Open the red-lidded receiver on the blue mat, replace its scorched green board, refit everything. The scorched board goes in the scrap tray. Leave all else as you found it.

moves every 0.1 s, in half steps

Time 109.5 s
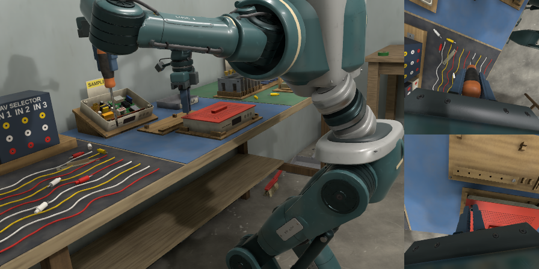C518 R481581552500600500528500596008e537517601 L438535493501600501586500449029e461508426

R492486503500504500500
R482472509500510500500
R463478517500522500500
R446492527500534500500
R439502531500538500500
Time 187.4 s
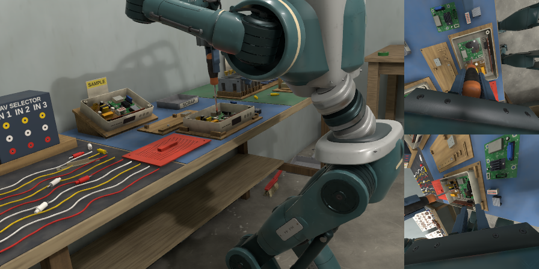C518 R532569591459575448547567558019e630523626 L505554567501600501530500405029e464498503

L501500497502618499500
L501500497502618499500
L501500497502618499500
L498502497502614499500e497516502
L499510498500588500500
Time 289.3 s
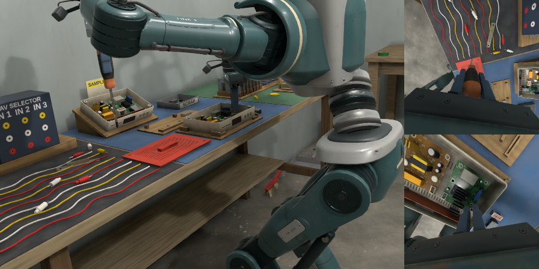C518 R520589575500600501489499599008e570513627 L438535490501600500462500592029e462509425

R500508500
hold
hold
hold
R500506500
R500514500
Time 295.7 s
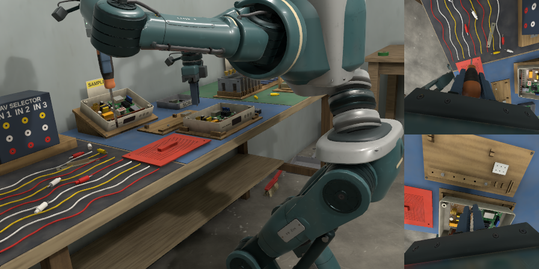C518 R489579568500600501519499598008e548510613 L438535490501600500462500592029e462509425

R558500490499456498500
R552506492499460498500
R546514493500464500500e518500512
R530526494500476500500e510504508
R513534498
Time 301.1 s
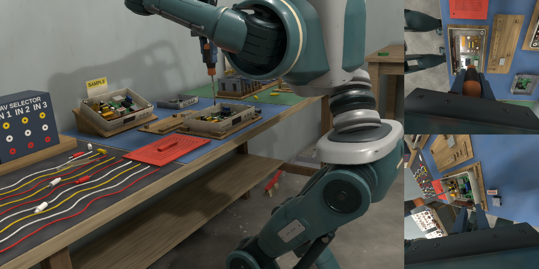C518 R532569591459575448546566559020e630522626 L503546566501600500435501576029e465493500

L508532509
L500520500500498500500
L499506498
hold
hold
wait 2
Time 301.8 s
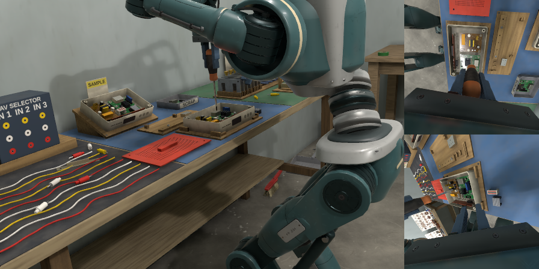C518 R532569591459575448546566559020e630522626 L503550566501600500433501575029e465495502

L502512499e499498498
L501526497
R500500500 L501528497
L502522499
L500512500
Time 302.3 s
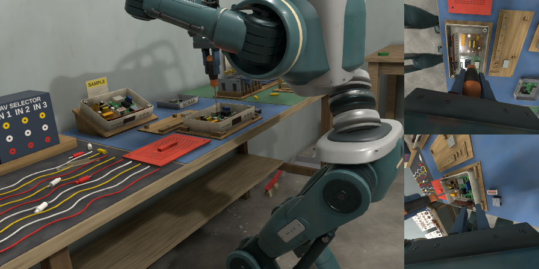C518 R532569591459575448546566559020e630522626 L504555566501600500433501575029e465496502

L500506500502500499500
hold
hold
L499506503502550499500
L499506503502600499500
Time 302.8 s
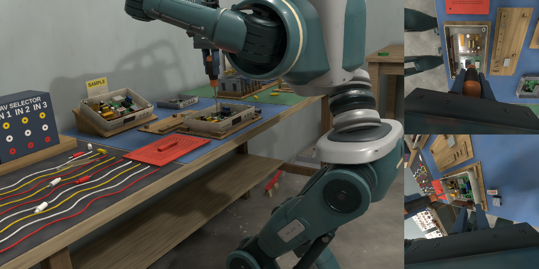C518 R532569591459575448546566559020e630522626 L503555566501600500445501584029e464497502

L501506504502616499500
L501506504502618499500
L501504504502620499500
L502504503503620498500
L502504503503618498500
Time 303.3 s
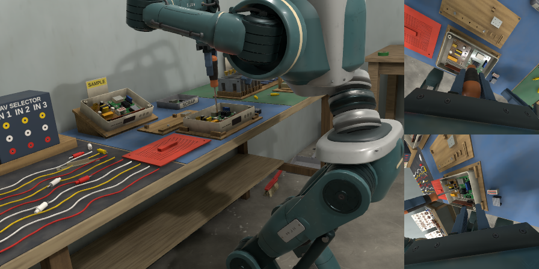C518 R532569591459575448546566559020e630522626 L503556567501600499541500591029e463504504

L504504502502618499500
L504504502502620499500
L504504499502620499500
L504504499502618499500
L504504499502620499500
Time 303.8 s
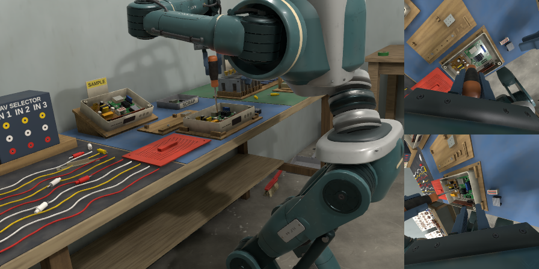C518 R532569591459575448546566559020e630522626 L504556567500600500600500492029e463508505

L503504498502620499500
L503504498502618499500
L502504496502618499500
L502504496502620499500
L499504496502620499500
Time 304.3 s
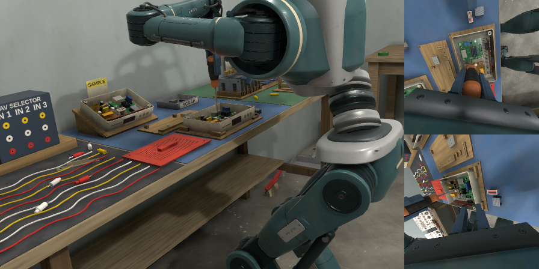C518 R532569591459575448546566559020e630522626 L505556567500600501536501407029e463512506

L499504496502618499500
L498504497502618499500
L498504497500620500500
L498504497502620499500
L496504498502618499500
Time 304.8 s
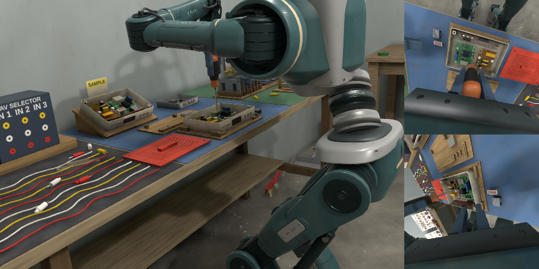C518 R532569591459575448546566559020e630522626 L505556566501600501440501420029e462516505

L496504498502618499500
L496504501502618499500
L496504501503620501500
L496504501503612501500
L498504501502570499500
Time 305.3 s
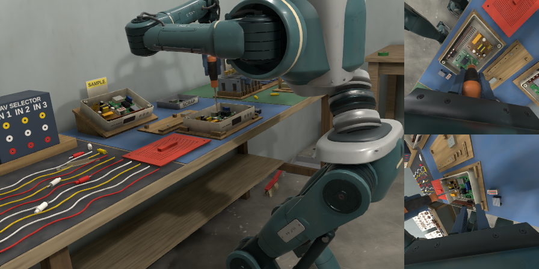C518 R532569591459575448546566559020e630522626 L504556565501600501404501528029e462518505

L498504501500524500500
hold
hold
L500494500500480500500e499478496
L500486500500456500500e500458493
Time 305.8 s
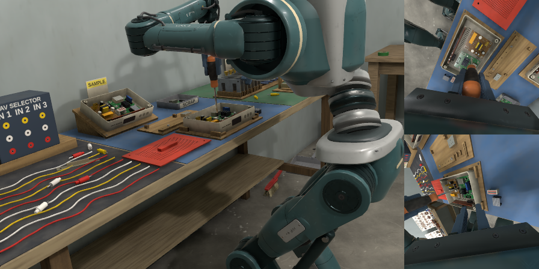C518 R532569591459575448546566559020e630522626 L504555566501600500405501532029e462517505

L503486501500424500500e501462494
L504494499498398501500e502478499
L504500499497386499500
L504500502497382499500
L502498503498382501500
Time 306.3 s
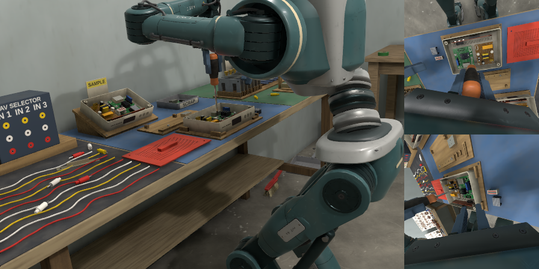C518 R532569591459575448546566559020e630522626 L505554566501600501418501443029e462510504

L504498502498384501500
L502500503498382501500e503480498
L502500503498382501500
L499498503498382501500
L499500503500382500500
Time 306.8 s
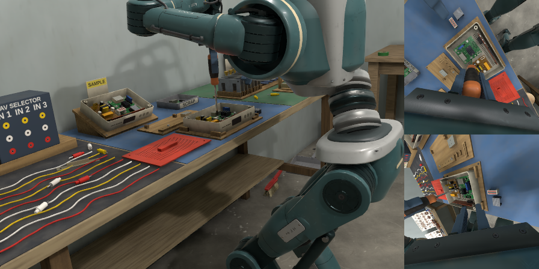C518 R532569591459575448546566559020e630522626 L505554567500600500515500401029e463505505

L498500504500382500500
L498500504498382501500e506476498
L498500504497382499500
L497498502498382501500
L496500501498382501500
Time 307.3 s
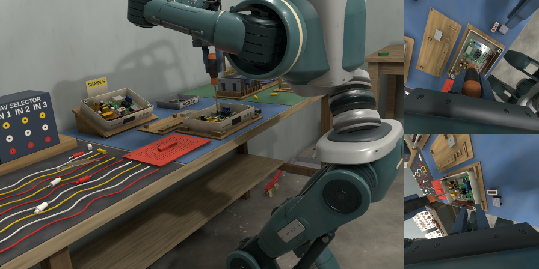C518 R532569591459575448546566559020e630522626 L504554567500600500596500471029e465500504

L498500501498384501500
L497500499498382501500e507476496
L497498499498382501500
L496498498498382501500
L496502498498388501500e509472492
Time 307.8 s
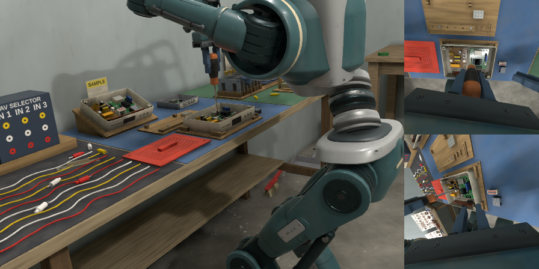C518 R532569591459575448546566559020e630522626 L504554567500600500568500574029e466494503

L498510497500414500500
L501516497500450500500
L501512502499520498500
L502504503502584499500
L504504502502612499500
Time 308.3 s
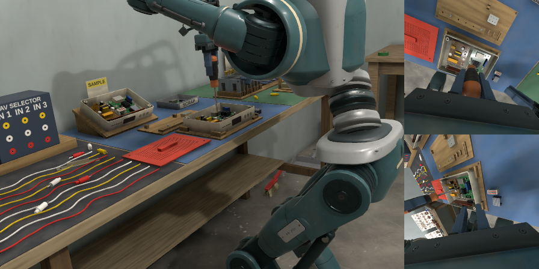C518 R532569591459575448546566559020e630522626 L504556567501600499558500581029e467494503

L504504502502616499500
L504504502502618499500
L503504501503618498500
L504504499503618498500e494518502
L504504499502618499500
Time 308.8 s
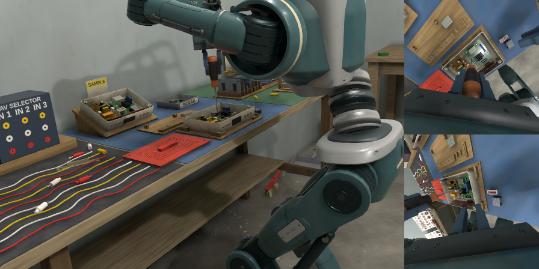C518 R532569591459575448546566559020e630522626 L504556567500600500600500497029e465500504

L504504499502618499500
L503504498502618499500
L502504496502618499500
L501504497502618499500
L499504496502618499500
